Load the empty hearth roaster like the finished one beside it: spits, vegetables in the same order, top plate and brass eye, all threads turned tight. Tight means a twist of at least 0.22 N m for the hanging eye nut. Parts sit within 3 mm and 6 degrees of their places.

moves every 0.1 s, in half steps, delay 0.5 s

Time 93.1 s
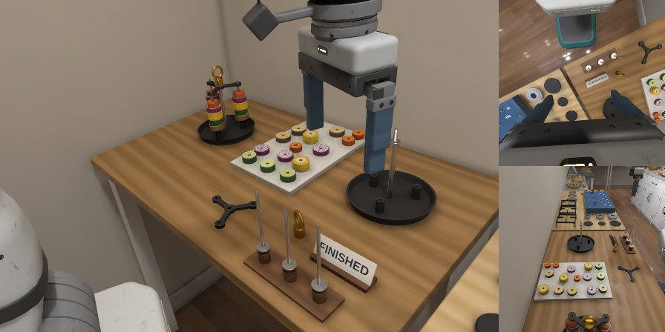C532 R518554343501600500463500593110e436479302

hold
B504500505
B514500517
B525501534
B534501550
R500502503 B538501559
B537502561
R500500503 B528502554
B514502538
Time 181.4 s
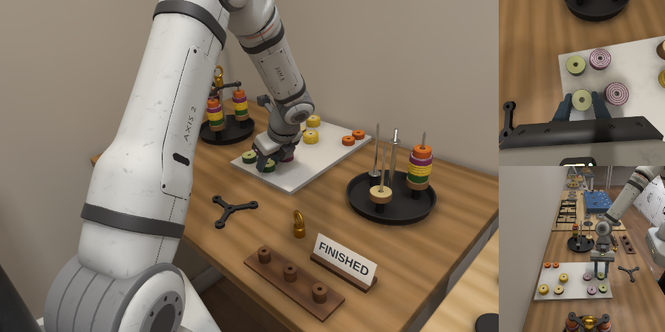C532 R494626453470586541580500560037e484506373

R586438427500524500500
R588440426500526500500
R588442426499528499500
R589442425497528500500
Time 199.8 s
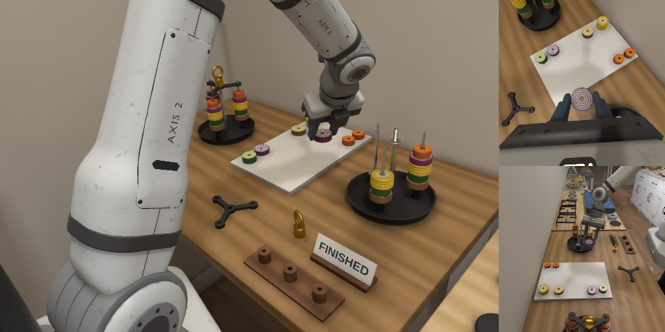C532 R529597434488586550597499525041e486492348

R534490455
R519508474
R507512490
R503506497500502500500
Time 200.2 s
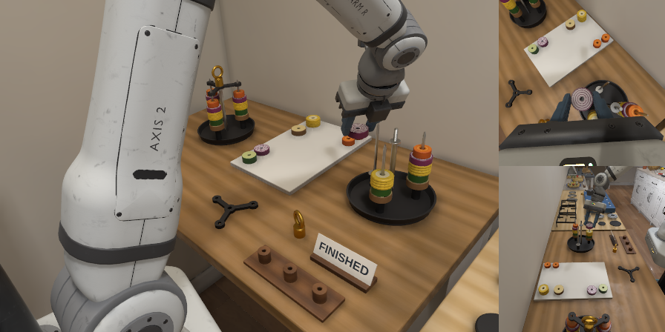C532 R545585412493586550599500514041e485487334

hold
hold
hold
hold
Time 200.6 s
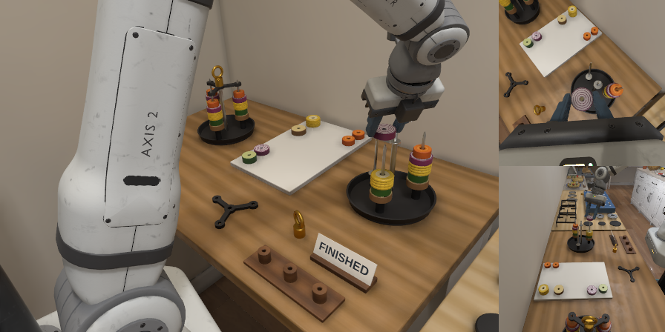C532 R551583404494586550599499513041e486487332

hold
R500512497
R501526496
R501538496
R500544497
R499556499
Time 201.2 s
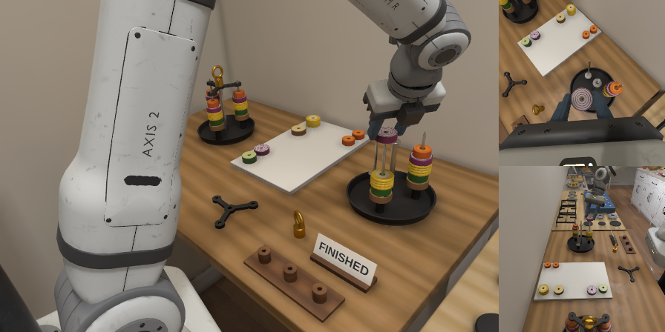C532 R551584403495586550599499512041e486487332

R500564500
R500556500
R500540500
R500522500
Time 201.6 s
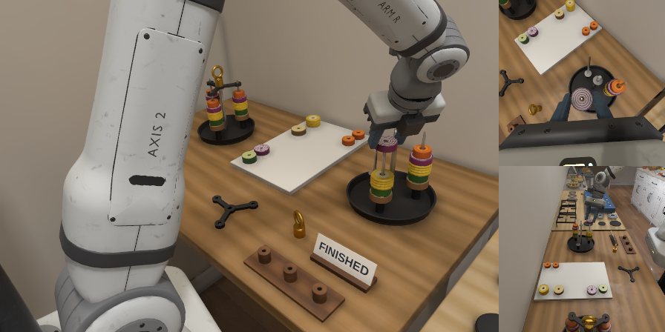C532 R552590403495586550599499512041e488488333

R500510500500500500511
hold
R499500499
hold
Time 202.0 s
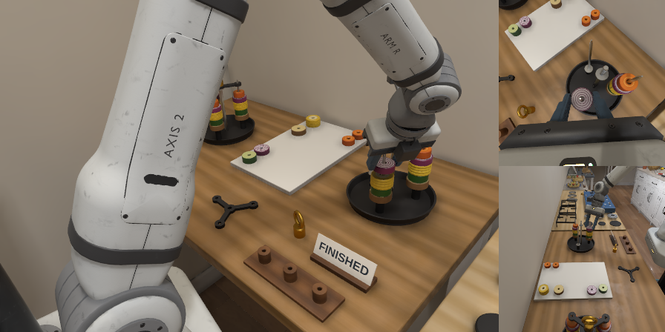C532 R552602403495586550599499512041e493491336

hold
R500500500
hold
hold
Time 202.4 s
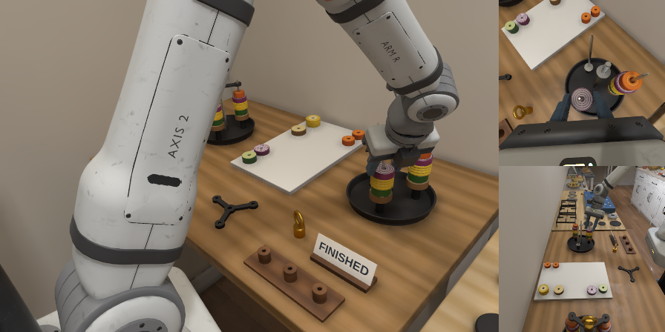C532 R552604403495586550599499512047e495492337

R500480497
R500458494
R500434492
R501422499
R502412527500506500500
R500416561500512500500
R499440596500518500500
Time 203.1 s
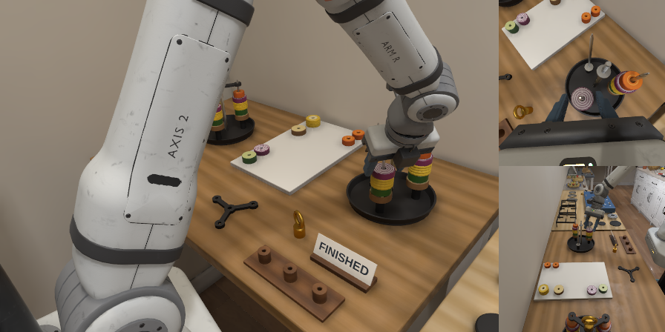C532 R552603403495586550599499512052e494492336

R500472616500524500496
R501516620500526500500
R500548616500528500500
R499570610501526501500
